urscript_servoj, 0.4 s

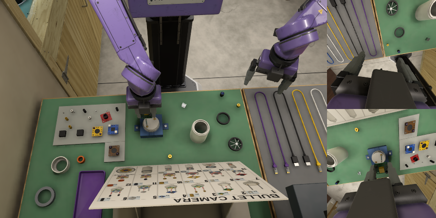R joints 142 2 22 102 -8 -52 46, 491 -121 125, 0 -1 -100, 0 -100 1, 35. L joints 145 52 35 119 -42 -84 48, 440 253 174, 0 0 -100, -39 -92 0, 94. Torso joints 766. Base. Camera 833 -86 796, -46 3 -89, 6 100 0
servoj([2.4753, 0.0381, 0.3827, 1.7821, -0.1449, -0.9083, 0.8087]) # right
rq_move(159) # right
servoj([2.5231, 0.9117, 0.6067, 2.0690, -0.7330, -1.4595, 0.8395]) # left
rq_move(0) # left
set_torso([0.766])
set_base([0.000, 0.000, 0.0000])

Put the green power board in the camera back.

servoj([2.4563, 0.0143, 0.3977, 1.7646, -0.1378, -0.8989, 0.8209]) # right
rq_move(167) # right
set_base([0.000, 0.000, -0.0004])
